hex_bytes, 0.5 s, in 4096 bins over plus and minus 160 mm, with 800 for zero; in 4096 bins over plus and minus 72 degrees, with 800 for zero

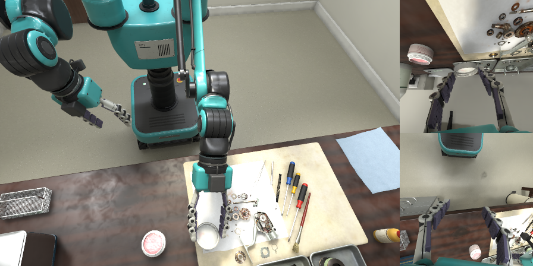R -223 505 315, 23 97 8, 97 -23 -4, 80. L 44 547 43, -3 61 -79, 98 17 10, 59. Camera 1436, 4 87 49, 100 -4 0

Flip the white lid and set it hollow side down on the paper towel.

77DB2A8006698D697F4F78CC8724B89456FA65088D
